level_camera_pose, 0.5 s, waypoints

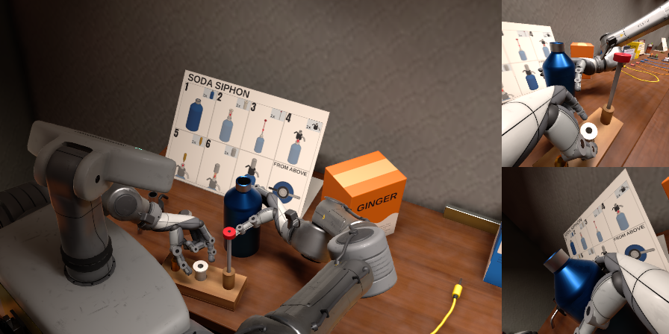R -2 1094 1149, -95 25 16, 16 0 99, 104, tips 7 -26 126, 25 126 127, 7 126 127, -11 127 123. L -82 1133 1014, 38 80 -46, -77 0 -64, 29, tips 13 -17 134, 17 -79 136, 6 -46 80, -11 -44 72. Base. Camera 1212, 2 64 77, 100 -3 0
R500774537405525516516500599104t500500500i500500500m500500500r500500500 L480783504538580454423500436029t500500500i500500500m500500500r500500500 B500500500

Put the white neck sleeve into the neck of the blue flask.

R498774537405526517517500598104t500496498i500488507m500489507r500490506 L480783504539580454424500436016t502491500i500511500
